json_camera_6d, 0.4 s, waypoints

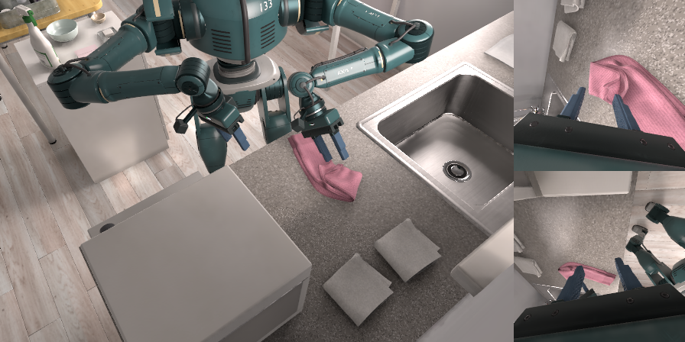R -52 -75 935, 37 56 74, -68 -38 63, 56. L 207 -41 1008, 47 85 25, -54 6 84, 50. Base. Camera 848, -2 -61 -79
{"right": {"position": [-0.052, -0.075, 0.935], "rotation": [-0.631, 0.737, -0.242, -0.682, -0.379, 0.625], "gripper": 0.056}, "left": {"position": [0.207, -0.041, 1.008], "rotation": [-0.695, 0.531, -0.484, -0.541, 0.056, 0.839], "gripper": 0.050}, "base": [0.000, 0.000, 0.000]}

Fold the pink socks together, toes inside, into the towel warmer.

{"right": {"position": [-0.052, -0.075, 0.935], "rotation": [-0.631, 0.737, -0.242, -0.682, -0.380, 0.625], "gripper": 0.056}, "left": {"position": [0.239, -0.014, 0.984], "rotation": [-0.579, 0.562, -0.591, -0.805, -0.276, 0.526], "gripper": 0.050}, "base": [0.000, 0.000, 0.000]}
